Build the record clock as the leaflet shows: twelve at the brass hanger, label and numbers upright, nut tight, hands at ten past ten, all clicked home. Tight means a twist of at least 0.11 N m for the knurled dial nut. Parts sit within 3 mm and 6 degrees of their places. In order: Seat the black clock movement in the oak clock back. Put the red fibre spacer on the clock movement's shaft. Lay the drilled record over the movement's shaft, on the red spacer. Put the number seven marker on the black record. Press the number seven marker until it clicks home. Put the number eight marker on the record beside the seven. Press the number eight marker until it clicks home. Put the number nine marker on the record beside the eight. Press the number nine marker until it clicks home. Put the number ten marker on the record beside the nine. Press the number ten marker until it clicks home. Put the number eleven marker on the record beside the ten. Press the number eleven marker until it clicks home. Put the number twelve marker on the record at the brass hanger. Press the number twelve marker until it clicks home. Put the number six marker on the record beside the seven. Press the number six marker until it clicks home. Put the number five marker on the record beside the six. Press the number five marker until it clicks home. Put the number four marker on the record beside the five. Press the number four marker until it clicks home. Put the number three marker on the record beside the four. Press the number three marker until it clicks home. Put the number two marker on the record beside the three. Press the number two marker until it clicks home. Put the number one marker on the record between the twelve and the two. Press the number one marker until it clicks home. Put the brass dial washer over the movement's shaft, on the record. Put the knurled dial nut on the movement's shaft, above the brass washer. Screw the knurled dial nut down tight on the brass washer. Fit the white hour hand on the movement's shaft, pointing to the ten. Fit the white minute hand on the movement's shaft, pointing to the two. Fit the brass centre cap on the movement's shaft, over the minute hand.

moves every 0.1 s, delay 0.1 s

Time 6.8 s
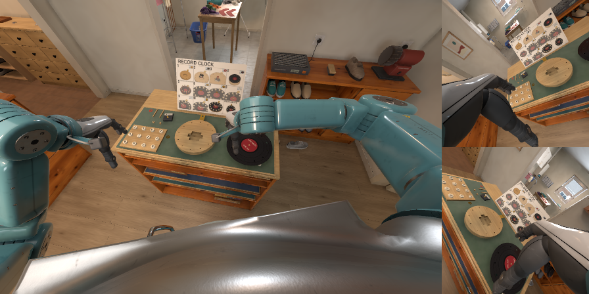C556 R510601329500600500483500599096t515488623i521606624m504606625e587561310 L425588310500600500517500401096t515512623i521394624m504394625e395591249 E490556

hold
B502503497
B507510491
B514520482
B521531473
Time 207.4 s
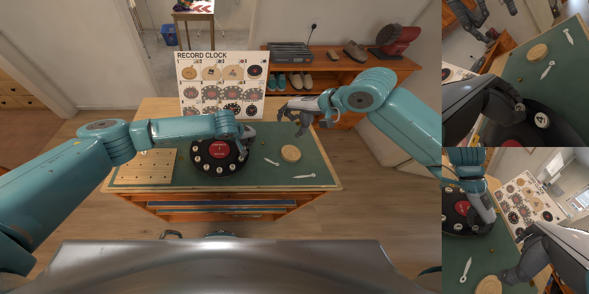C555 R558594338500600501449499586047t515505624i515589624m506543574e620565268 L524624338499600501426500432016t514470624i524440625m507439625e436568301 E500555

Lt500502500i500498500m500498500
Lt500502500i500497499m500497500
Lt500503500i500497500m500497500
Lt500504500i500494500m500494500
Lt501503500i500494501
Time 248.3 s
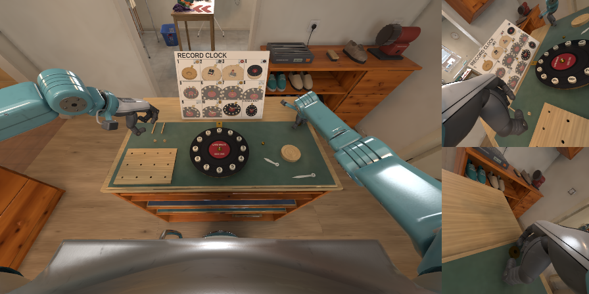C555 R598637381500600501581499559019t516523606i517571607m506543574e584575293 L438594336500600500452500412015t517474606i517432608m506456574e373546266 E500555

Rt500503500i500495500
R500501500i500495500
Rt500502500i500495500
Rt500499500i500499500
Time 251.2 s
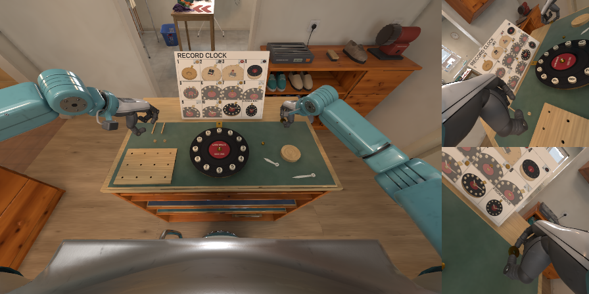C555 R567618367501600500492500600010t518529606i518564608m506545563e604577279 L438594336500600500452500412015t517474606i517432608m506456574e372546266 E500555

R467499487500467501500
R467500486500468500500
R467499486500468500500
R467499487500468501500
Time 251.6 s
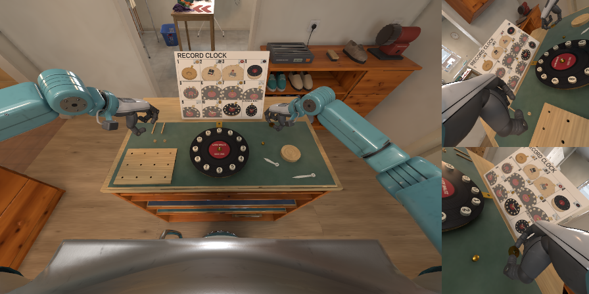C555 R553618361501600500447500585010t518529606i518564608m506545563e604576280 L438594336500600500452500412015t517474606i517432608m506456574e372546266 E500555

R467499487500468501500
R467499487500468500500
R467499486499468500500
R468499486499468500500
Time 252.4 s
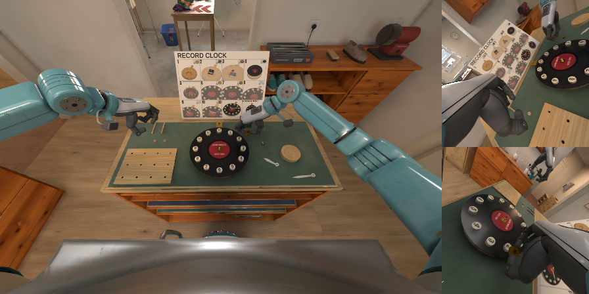C555 R526617349500600500400500507010t518529606i518564608m506545563e590575291 L438594336500600500452500412015t517474606i517432608m506456574e372546266 E500555

R468499487500468500500
R467499486500468500500
R467499486500468500500
R468501486500469499500t499502499i501494497
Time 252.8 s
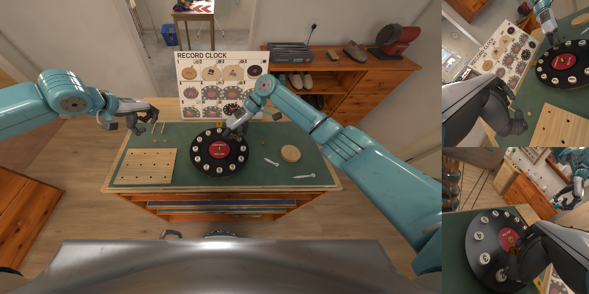C555 R512617343500600501408500461010t518529606i518564608m506545563e575572298 L438594336500600500452500412015t517474606i517432608m506456574e372546266 E500555

R469503487500470499500
R474506489500474500500
R481509492500481500500
R489511495500489500500
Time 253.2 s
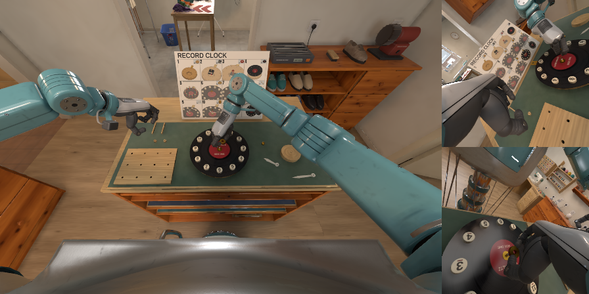C555 R500619338500600500431500428010t517529607i518564608m506545563e557567302 L438594336500600500452500412015t517474606i517432608m506456574e373546266 E500555

R496509498e491496501
R499506500e499497501
hold
R500501500
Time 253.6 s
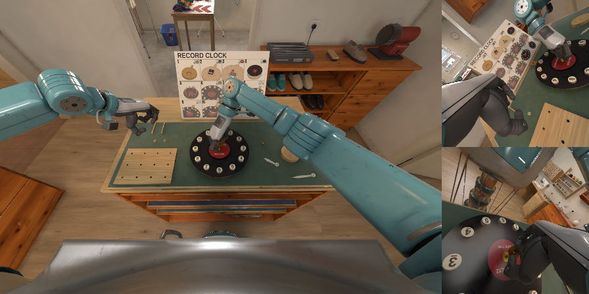C555 R498622337500600500436500423010t517529607i518564608m506545563e551565302 L438594336500600500452500412015t517474606i517432608m506456574e372546266 E500555

hold
hold
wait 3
R498503500501500498500
R497506500502500497500
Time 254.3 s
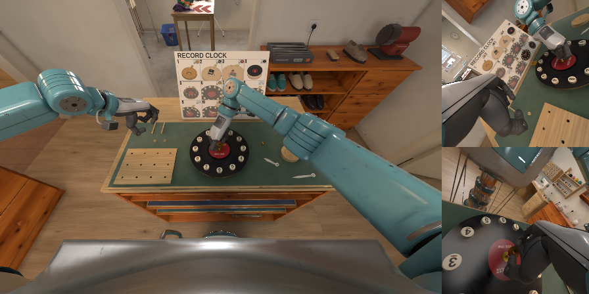C555 R498622337500600500436500423010t517529607i518564608m506545563e551565302 L438594336500600500452500412015t517474606i517432608m506456574e372546266 E500555

R497509500
R500511500e498499500
R501511500e499498501
R501511500e498500500
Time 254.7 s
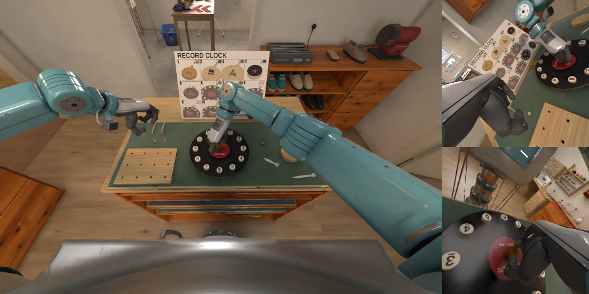C555 R497625338502600502436503423010t517529606i518564607m506545563e549565302 L438594336500600500452500412015t517474606i517432608m506456574e372546266 E500555

Re498502499
hold
hold
R500502500500511500500t501503499
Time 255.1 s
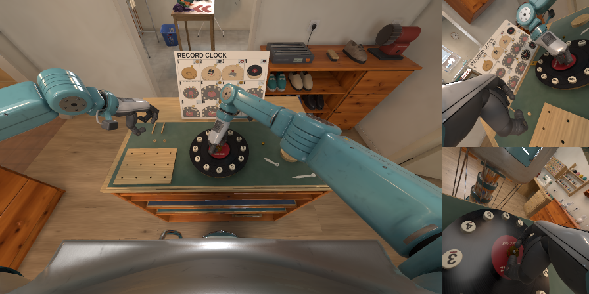C555 R497627338502600502436503423010t517529606i518564608m506545563e548565302 L438594336500600500452500412015t517474606i517432608m506456574e372546266 E500555

R500503501500525500500t501506498i501491496
R501503501500540501500
R501503502500550501500
R501503502500554501500
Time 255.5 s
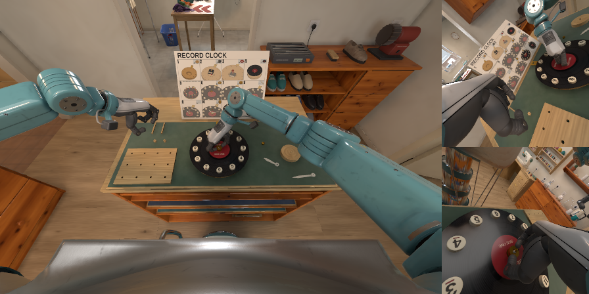C555 R497628338503600502410504456010t518529606i518564607m506545563e561569301 L438594336500600500452500412015t517474606i517432608m506456574e372545266 E500555

R501503501500553502500
R501503501500552502500
R501503500500551502500
R501503500500551501500
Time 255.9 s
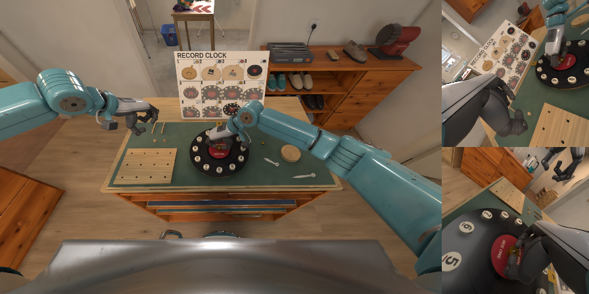C555 R498628338503600500405503530010t518529606i518564607m506545563e578576295 L438594336500600500452500412015t517474606i517432608m506456574e372546266 E500555

R501503500500552501500
R501503500501555501500
R501503500502557501500
R501503500502558501500
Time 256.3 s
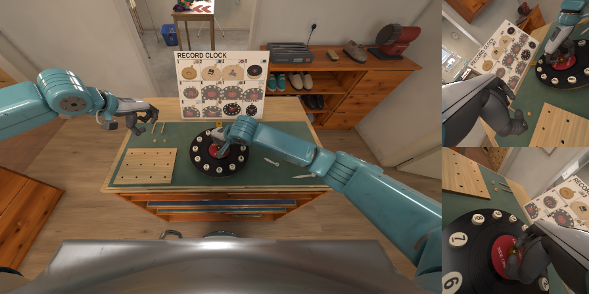C555 R498628338501600499452502588010t518529606i518564608m506545563e578584289 L438594336500600500452500412015t517474606i517432608m506456574e372546266 E500555

R502503501501558500500
R502503501501552500500
R502503500501542499500
R502503501501528499500
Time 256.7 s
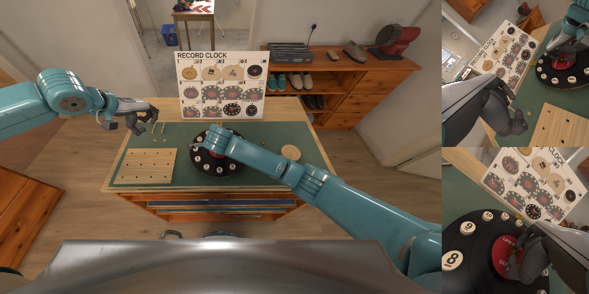C555 R499628338499600500526500596010t517529606i518563608m506545563e561592285 L438594336500600500452500412015t517474606i517432608m506456574e373546266 E500555

R502503501501514499500
hold
hold
R500500501500500500500
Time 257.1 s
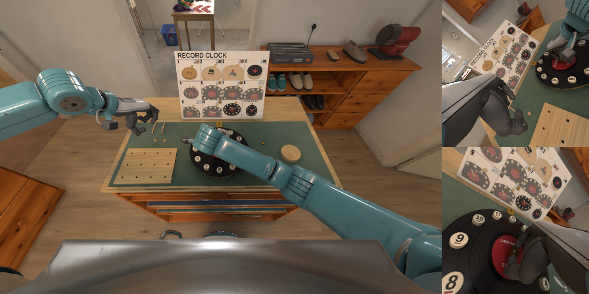C555 R499628337500600501543500590010t517529606i518563608m506545563e553592283 L438594336500600500452500412015t517474606i517432608m506456574e373546266 E500555

hold
hold
hold
R500500500500500500500
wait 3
Ri502490495
R500501501500499500500t500503499i501495498
R501503501500496500500t500500499i500499500
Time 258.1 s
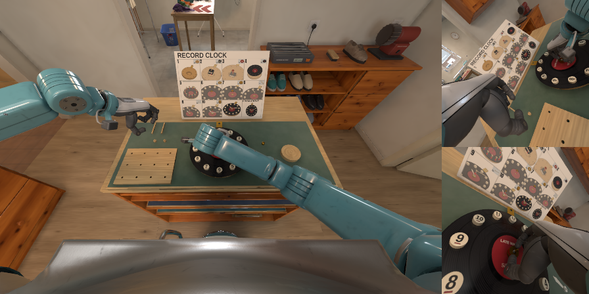C555 R499627337500600500543500590010t517529606i518563608m506545563e553592283 L438594336500600500452500412015t517474606i517432608m506456574e372545266 E500555

R502503502500489499500t500499500i500501500
R502503502500480499500t500498500i500502500
R501503502500468500500t500497501i500503500
R501502501500454500500t499497501i499503500e545493505
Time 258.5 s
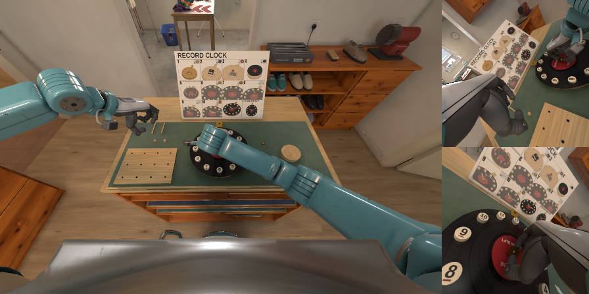C555 R499628338500600500528500596012t518528606i518565608m506545563e558593284 L438594336500600500452500412015t517474606i517432608m506456574e373546266 E500555

R501500500500445500500t499497500
R500500500500442500500t499499500i499502500m500500502
R499500500500443501500i500501500m500499506
R499499500499445501500t500501500m500498507
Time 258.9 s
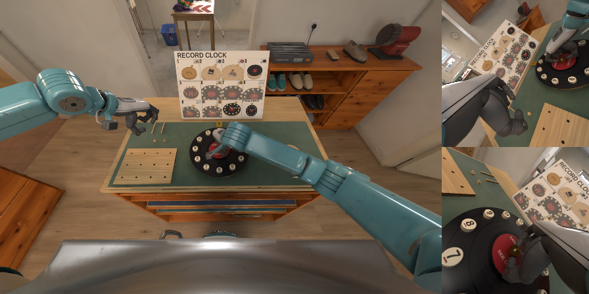C555 R499628338502600500457501590017t517524607i517568608m506545563e575588286 L438593336500600500452500412015t517474606i517432608m506456574e372545266 E500555

R500499501499448501500m500499507
R500499501499450501500m500500505e503471520
R500498501500451501500
R500498502500451501500
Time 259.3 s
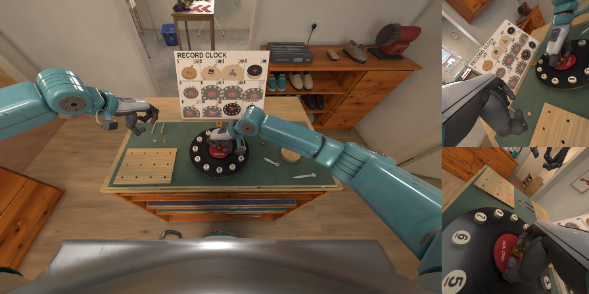C555 R498629337502600500406502535016t517525607i517568608m506543572e582577293 L438593336500600500452500412015t517474606i517432608m506456574e372545266 E500555

R498499500499449501500
R498499500499448501500e452483517
R498499500500447500500
R499499500500452500500m500500501
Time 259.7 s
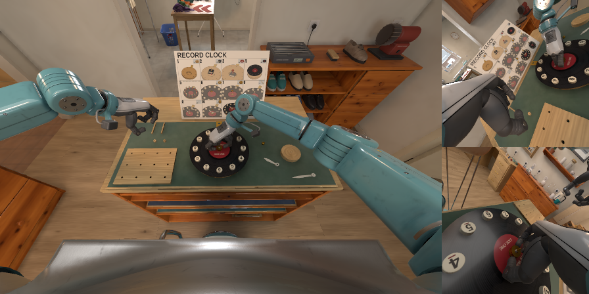C555 R498628338500600500407500464016t517525607i517569608m506543573e568571300 L438593336500600500452500412015t517474606i517432608m506456574e372545266 E500555

R499500498500461500500
R500499499501475499500
R500499500501489499500
R501500501500497499500
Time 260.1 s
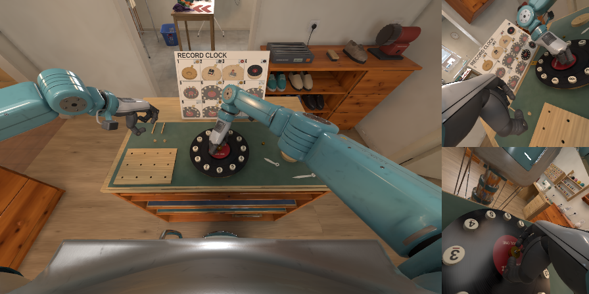C555 R498628337499600500441500420015t517525607i517569608m506543574e545563302 L438594336500600500452500412015t517474606i517432608m506456574e373546266 E500555

hold
hold
hold
R500500500500502500500t501505500i501494500
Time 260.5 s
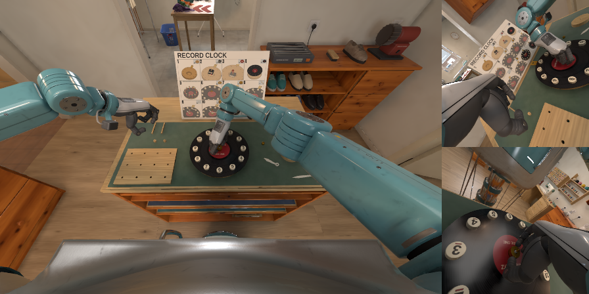C555 R498628338500600500443500418015t517525607i517569608m506543574e542562302 L438594336500600500452500412015t517474606i517432608m506456574e373546266 E500555

R499500501500504500500e510500502
R500500501500508500500i501494500e518502504
R500500500500512500500t500499499i500498499
R500501500500521500500t500502498i501495497m500500498
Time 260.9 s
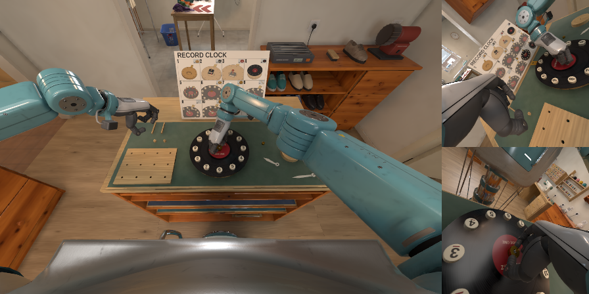C555 R498628338500600500438500422010t518528607i518565609m506543574e546562303 L438593336500600500452500412015t517474606i517432608m506456574e373545266 E500555

R501501501500530500500t500506497i501492496m500500497
R501501501500541500500t501508497i501492496m500500497
R501500501500550501500t501508497i501491496m500500497e559509490
R502500501500551501500m500500497
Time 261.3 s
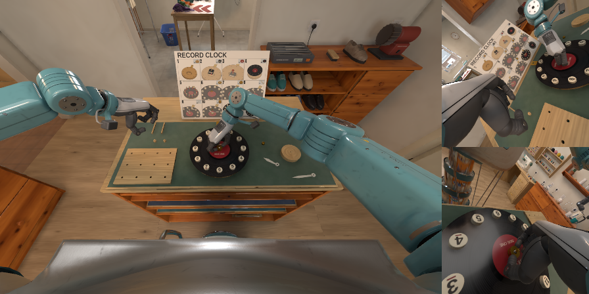C555 R498628338501600500411501454010t518529606i518564608m506543571e564567302 L438593336500600500452500412015t517474606i517432608m506456574e372545266 E500555

R501501500500548501500m500500497
R501501500500546501500m500500497e528505490
R500501499500544501500
R500501499500543501500m500500497
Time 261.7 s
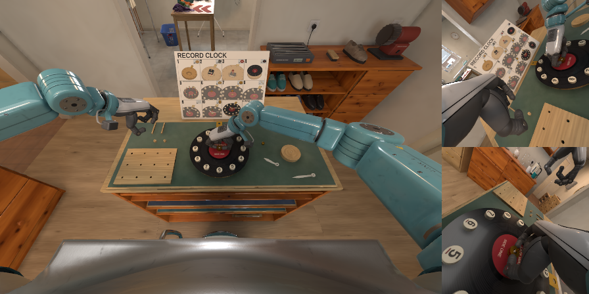C555 R498628338501600500403501523009t518529606i518564608m506543568e582568298 L438594336500600500452500412015t517474606i517432608m506456574e372546266 E500555

R500501499500546500500
R500501500501551500500
R500501500501554500500m500501498
R499501500501555500500
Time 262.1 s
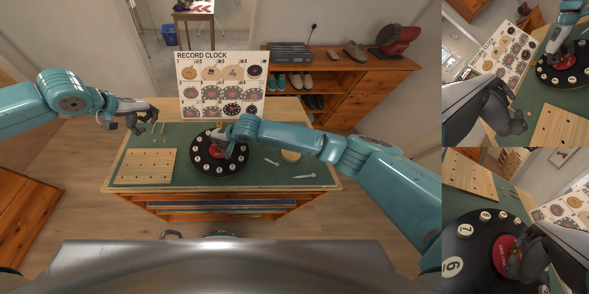C555 R498628338501600500438501578009t518529606i518564608m506543565e582575294 L438594336500600500452500412015t517474606i517432608m506456574e372545266 E500555

R499501500500556500500
R499501500500555500500e451516496
R499501500501546499500
R500500500500534498500
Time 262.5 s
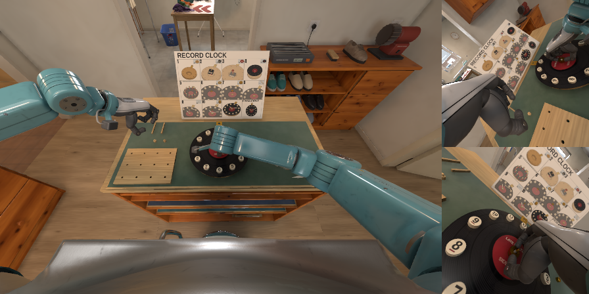C555 R498628338499600500513500599010t518529606i518564608m506544563e566585291 L438593336500600500452500412015t517474606i517432608m506456574e372545266 E500555

R500500500500519499500
R500501500500508499500
hold
hold
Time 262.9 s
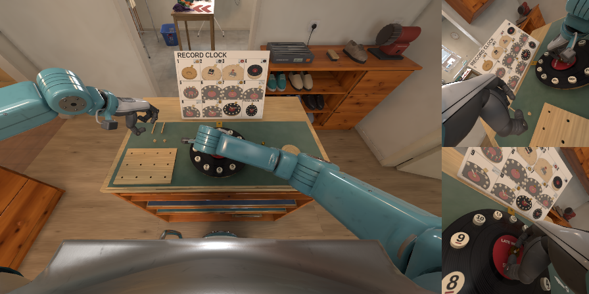C555 R498628337500600501544500590010t518529606i518564608m506544563e557586290 L438593336500600500452500412015t517474606i517432608m506456574e372545266 E500555

R500500501500497500500t500506497i502492496
R500500501500492500500t500502499i501497499
R500501501500484500500t500499500i500501500
R500501501500474499500
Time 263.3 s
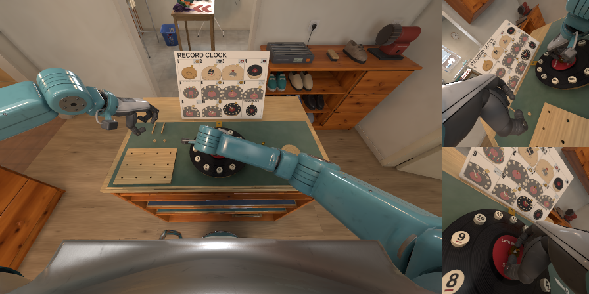C555 R498628337500600501539500592010t518529606i518564608m506544563e558586290 L438593336500600500452500412015t517474606i517432608m506456574e372545266 E500555

R500501501499460499500t499498500i499502500e538489505
R500501501499449500500t499497501i499502500
R501500501499444500500t499496501i499503500
R501500500500443500500t500497500i500502500e540475507
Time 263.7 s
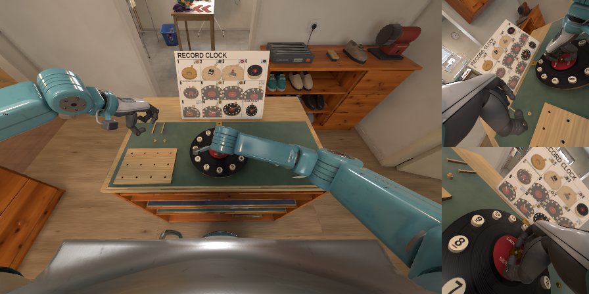C555 R498628338501600500487500599013t518527607i517566608m506544563e572583291 L438594336500600500452500412015t517474606i517432608m506456574e372546266 E500555

R500500500499445501500t500500499i500502499m500499504
R500499501499449501500i500501499m500500506
R500499501499453501500m500500506
R500499501500457501500m500500506e496478513
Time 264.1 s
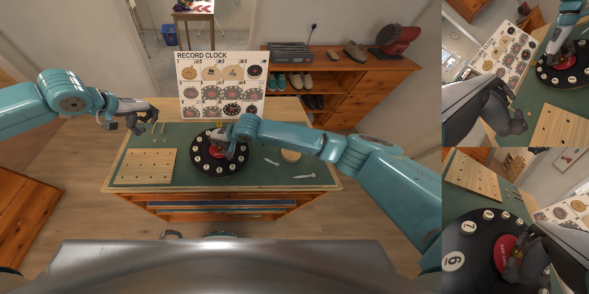C555 R498629338501600500421501561016t517525606i517569608m506544567e583572295 L438594336500600500452500412015t517474606i517432608m506456574e372546266 E500555

R499499502500458501500m500500505
R499499502500457501500
R499499500499455500500
R499499499499454500500m500500501
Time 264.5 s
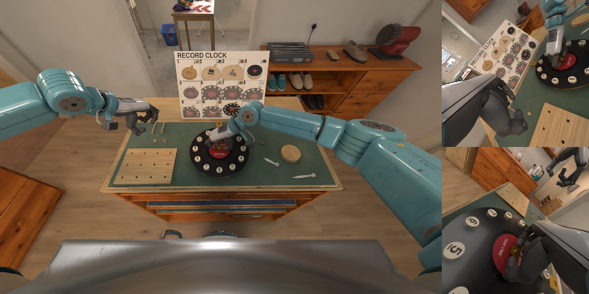C555 R498629338501600501400501503016t517525606i517569608m506544573e579567299 L438594336500600500452500412015t517474606i517432608m506456574e372546266 E500555

R498499500500452500500
R499500500500452500500
R499500499500458500500
R500499499500468500500
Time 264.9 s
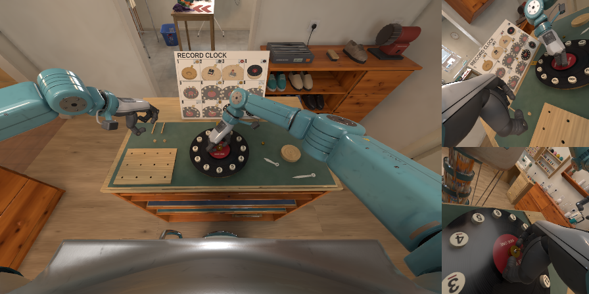C555 R498628338500600500421500439016t517525606i517569608m506544574e558565303 L438594336500600500452500412015t517474606i517432608m506456574e372545266 E500555

R500499500501482499500 L500500500
hold
R501501500
R501501500500500499500
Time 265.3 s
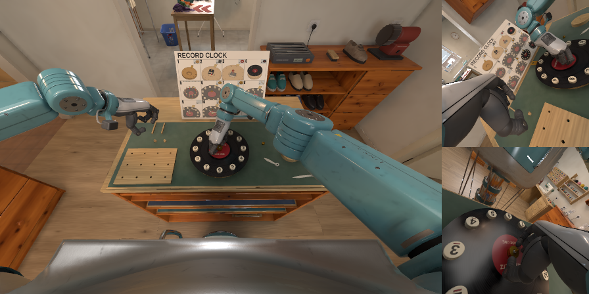C555 R497628338499600500442500418016t517525606i517569608m506544574e543561302 L438594336500600500452500412015t517474606i517432608m506456574e373546266 E500555

hold
hold
R501500500500502500500t500503500i500497500
R502500500500504500500t500505500i500495500
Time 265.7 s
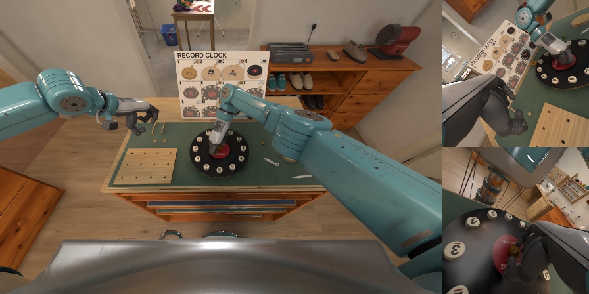C555 R498628338500600500442500418016t517525606i517569608m506544574e542561302 L438594336500600500452500412015t517474606i517432608m506456574e373546266 E500555

R502500500500507500500e521501504
R500500500500512500500i500495500
R500500500500521500500t500499499i500498499
R501500500500530500500t501502498i501496497m500500498
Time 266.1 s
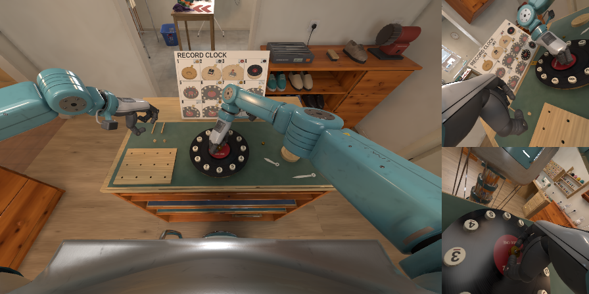C555 R498628338500600500434501425010t517529606i517565608m506544574e550562303 L438594336500600500452500412015t517474606i517432608m506456574e372545266 E500555

R502501501500541500500t501506497i501494496m500500497
R501500501500549501500t501507498i501493497m500500497e557504492
R501500501500549501500t501507498i502491497m500500497
R501500501500545501500m500500497
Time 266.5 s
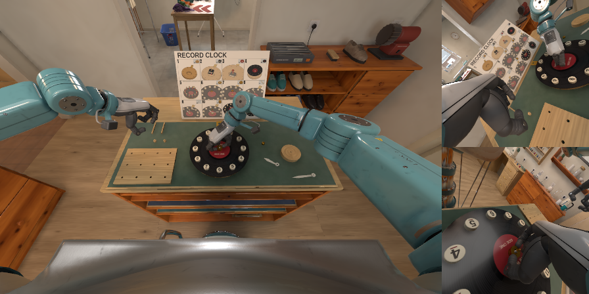C555 R498628338502600500404502471010t518529605i518565607m506544571e571565302 L438594336500600500452500413015t517474606i517432608m506456574e372545266 E500555

R501501500500542501500m500500497
R501501499500539501500t500507497i501491496m500500497e519501494
R501501499500538501500
R501501500501540500500m500500497
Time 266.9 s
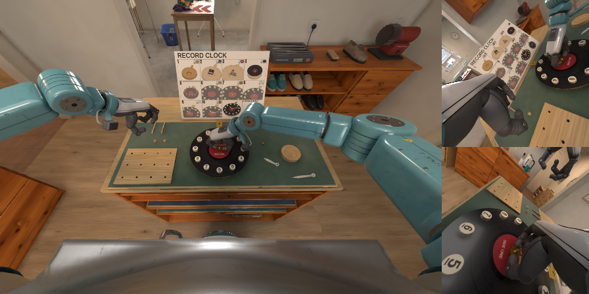C555 R498628338501600500405501532010t518529606i518564608m506544568e583564299 L438594336500600500452500412015t517474606i517432608m506456574e372546266 E500555

R501501500501545500500
R501501501501550500500m500500497
R501501501501553500500
R500501501501555500500e464524496
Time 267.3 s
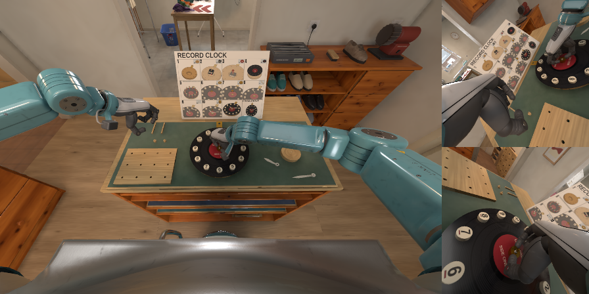C555 R498628337500600500443500582009t517530606i518564608m506544564e582572296 L438594336500600500452500412015t517474606i517432608m506456574e372546266 E500555

R500501501501556499500m500501499
R500501501500553499500
R501501500500543499500
R501501500501530499500e470504498
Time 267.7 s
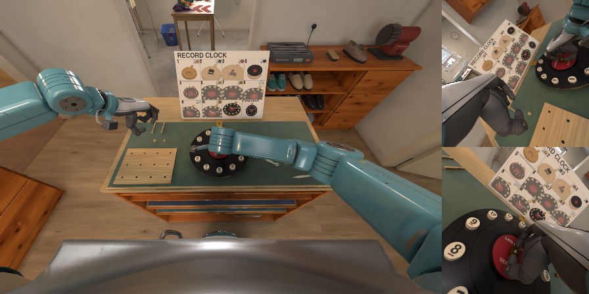C555 R498628337499600500517500598010t517530606i518564608m506545563e566581294 L438594336500600500452500412015t517474606i517432608m506456574e373545266 E500555

R501501500500515499500
R501501500500505499500
hold
hold
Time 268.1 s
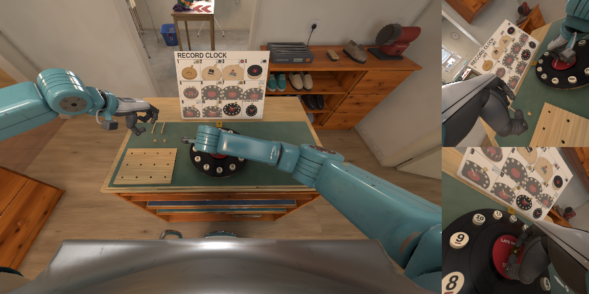C555 R499628337500600500544500590010t518530606i518564608m506545563e558582293 L438594336500600500452500412015t517474606i517432608m506456574e373546266 E500555

R500501500500497500500t501505498i501494497
R500501501500493500500t500501500i500498500
R500501501500484500500t500499500i500501500
R501501501500474499500t499498500i500502500
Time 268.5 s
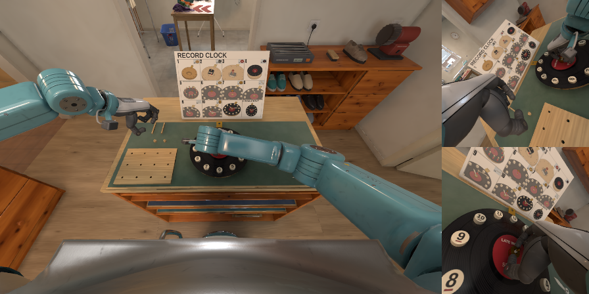C555 R498628337500600500540500592010t518529606i518564608m506545563e559582294 L438594336500600500452500412015t517474606i517432608m506456574e372546266 E500555

R501501501500460500500t499497500i500502499
R500500501500449500500t499497501i500503500e546483504
R500499500500443500500t500498500
R499499500499443500500t500499500m500499503
